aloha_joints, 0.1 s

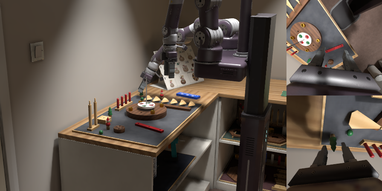R joints 19 88 16 32 42 29 -79, 644 -316 68, 43 20 -88, -42 91 0, 46. L joints -25 4 35 124 1 16 66, 287 83 290, 0 0 -100, -67 75 0, 57. Torso joints 841. Base. Camera -410 1840 728, 42 -87 -28, -90 -43 0
[-0.434, 0.068, 0.618, 2.170, 0.014, 0.280, 1.148, 0.61, 0.336, 1.531, 0.283, 0.567, 0.734, 0.511, -1.378, 0.49, 0.841, 0.000, 0.000, 0.000]

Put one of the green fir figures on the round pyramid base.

[-0.434, 0.068, 0.619, 2.170, 0.014, 0.280, 1.148, 0.61, 0.336, 1.641, 0.221, 0.500, 0.715, 0.522, -1.355, 0.49, 0.841, 0.000, 0.000, 0.000]
